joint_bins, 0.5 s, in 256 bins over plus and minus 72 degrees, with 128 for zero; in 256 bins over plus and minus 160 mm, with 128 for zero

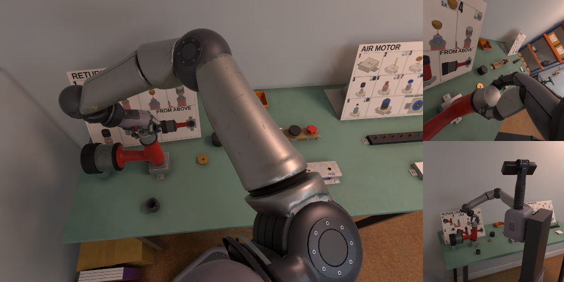R joints 112 13 50 79 107 97 -21, 507 -104 218, -1 0 -100, -27 -96 0, 41, tips 12 12 104, 20 66 106, 6 65 106, -8 35 48. Torso joints 836. Base. Head -37 57. Camera 108 -43 715, 44 -33 -84, -60 -80 0

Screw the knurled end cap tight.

126 127 128 121 135 131 136 167 127 117 128 128 136 128 128 136 128 128 127 130 128 128 128 128 128 128
